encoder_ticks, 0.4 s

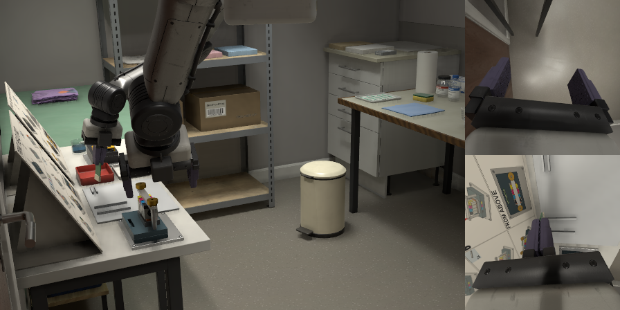R joints 36 33 -73 93 30 -73 -56, 469 -173 132, 26 -7 -96, -86 -47 -20, 1. L joints 15 101 -80 128 -63 15 -87, 181 394 274, 12 -54 -83, -96 -29 5, 94. Torso joints 777. Base. Camera -18 1306 601, 8 -95 -30, -100 -7 -4
2456,2426,1215,3104,2385,1218,1415,1,2224,3195,1138,3502,1336,2219,1057,94,777,0,0,2048

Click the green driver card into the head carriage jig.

2416,2314,1177,3166,2298,1090,1528,0,2224,3196,1138,3502,1337,2220,1057,94,777,0,0,2048
